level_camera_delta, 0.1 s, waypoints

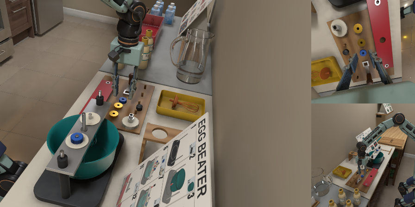R -35 505 734, 0 100 -1, -99 1 16, 42. Base. Camera 1380, 9 59 80, 99 -15 0

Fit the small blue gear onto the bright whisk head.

R500515500500500500500 B500500500
